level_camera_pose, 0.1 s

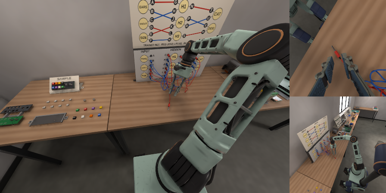R 198 469 475, -24 92 -30, -79 -1 62, 26. Base. Head -7 47. Camera 593, 0 73 68, 100 0 0
R549617369476592470421499562026 B500500500 E500500

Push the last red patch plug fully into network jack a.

R549626366484592465408500540026
